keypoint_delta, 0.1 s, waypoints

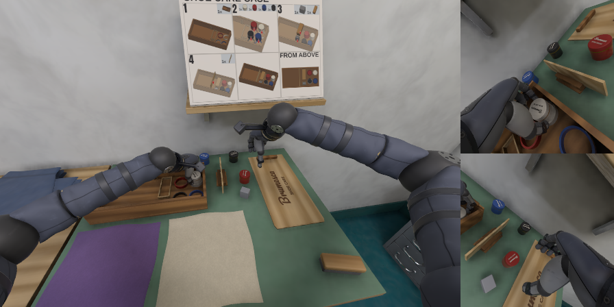R 91 381 493, 0 100 0, -20 0 98, 72, tips 15 3 124, 21 90 125, 4 90 125, -12 91 122, -27 92 108. L -140 480 494, 4 99 13, -24 13 -96, 27, tips 15 -18 124, 15 -76 126, 6 -45 63, -10 -42 56, -22 -42 51. Base. Head -11 37. Camera 1323, 0 60 80, 100 0 0

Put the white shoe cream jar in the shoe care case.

R500500499501499497499499505t500500500i500500500m500501500r500500500l500500500 L500500500499500496501499504t500503500i500498500m500500500r500500500l501500500 B500500500 E502499
